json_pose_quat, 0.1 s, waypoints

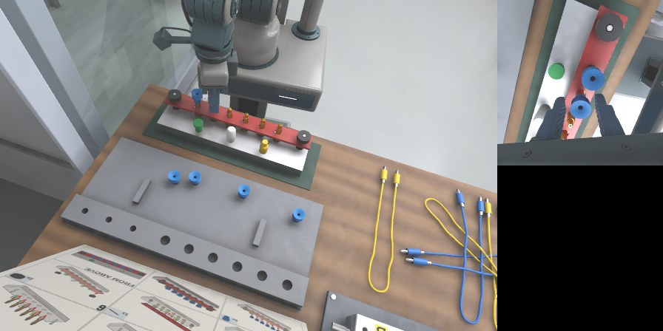R 357 -35 89, 0 0 -100, -95 -30 0, 36. Camera 812 80 588, -53 -2 -85, -18 98 9
{"arm": {"position": [0.357, -0.035, 0.089], "rotation": [0.000, -0.807, 0.591, 0.002], "gripper": 0.036}}

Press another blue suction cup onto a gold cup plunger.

{"arm": {"position": [0.357, -0.035, 0.097], "rotation": [0.001, -0.806, 0.592, 0.001]}}
